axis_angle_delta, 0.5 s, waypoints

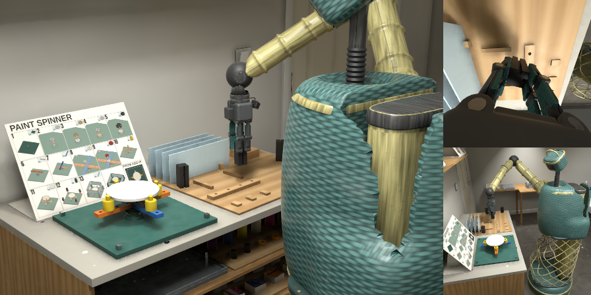R 660 -155 139, -1 0 -100, -98 20 1, 32. Base. Camera -879 1062 731, 77 -57 -29, -60 -80 -1

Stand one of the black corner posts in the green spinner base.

position: 1.2 20.1 2.5; rotation: 0.09 -0.04 0.99 5.7; gripper: 2.2
base: 0.0 0.0 0.0
